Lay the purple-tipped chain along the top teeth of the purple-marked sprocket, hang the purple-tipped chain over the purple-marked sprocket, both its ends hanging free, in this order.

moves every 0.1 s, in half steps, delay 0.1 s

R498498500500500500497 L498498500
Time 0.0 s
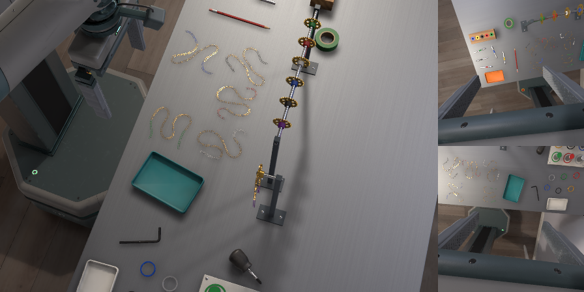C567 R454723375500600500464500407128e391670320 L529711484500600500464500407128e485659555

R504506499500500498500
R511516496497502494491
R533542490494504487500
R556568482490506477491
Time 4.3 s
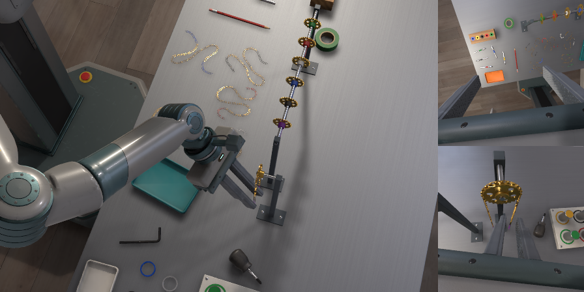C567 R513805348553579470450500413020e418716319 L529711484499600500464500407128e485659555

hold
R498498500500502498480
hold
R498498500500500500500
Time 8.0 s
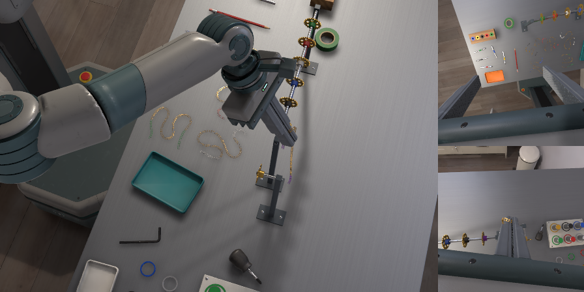C567 R528754361543587475450500413001e426683334 L529711484500600500464500407128e485659555

R519496539
R510496541
R503498536
R500498531
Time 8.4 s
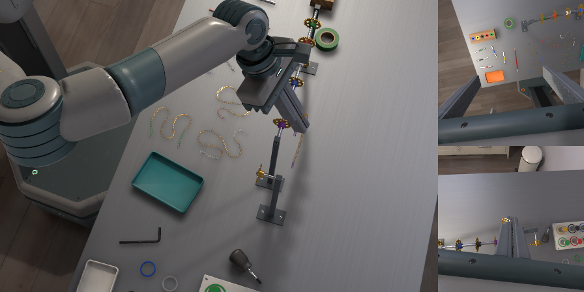C567 R533754368543587475450500413001e432683339 L529711484499600500464500407128e485659555

R496498523
R495498519
R492498514
R490498510
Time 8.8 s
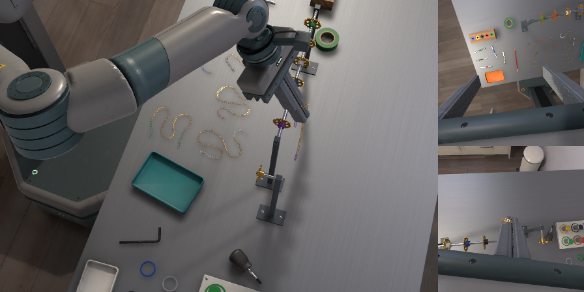C567 R533754372544586475450500413001e434683341 L529711484499600500464500407128e484659555

hold
hold
hold
hold
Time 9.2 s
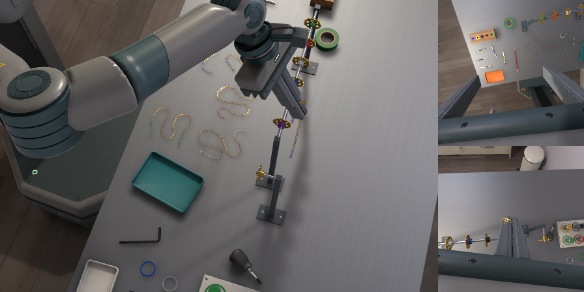C567 R532754374544586475450500413001e434682341 L529711484499600500464500407128e484659555

hold
hold
hold
hold
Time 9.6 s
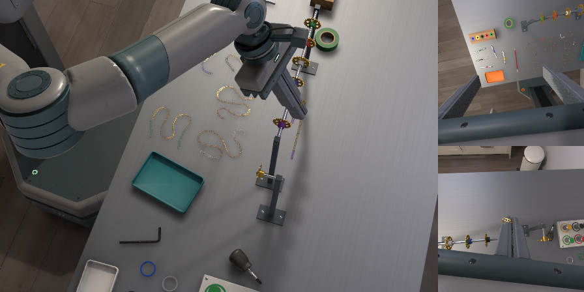C567 R532754374544586475450500413001e434682341 L529711484499600500464500407128e485659555

hold
hold
hold
hold
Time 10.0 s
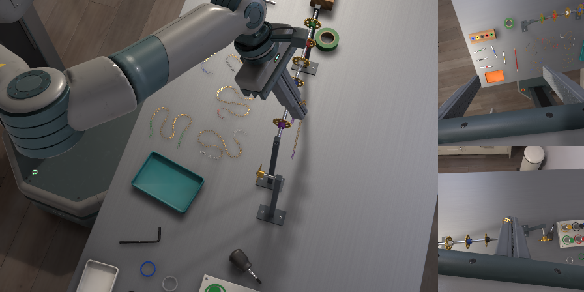C567 R532754374544586475450500413001e434682341 L529711484499600500464500407128e485659555

hold
R496498501
R494498501
R490498502
R488498502
R486498503
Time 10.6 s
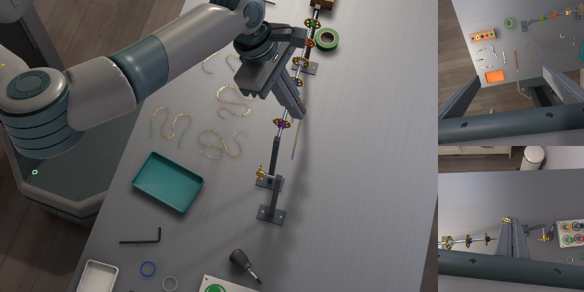C567 R532754374544586475450500413001e434682341 L529711484499600500464500407128e485659555

R486498503
R484498503
R480498504
R477498506
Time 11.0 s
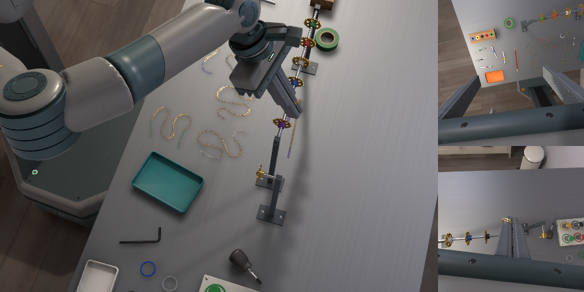C567 R530754374544586475450500413001e433682340 L529711484499600500464500407128e484659555

R475498507
R477498506
hold
hold
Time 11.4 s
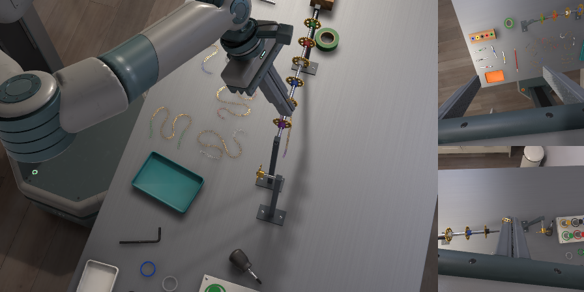C567 R526754376544586475450500413001e431681339 L529711484499600500464500407128e485659555

R496498501
hold
hold
hold
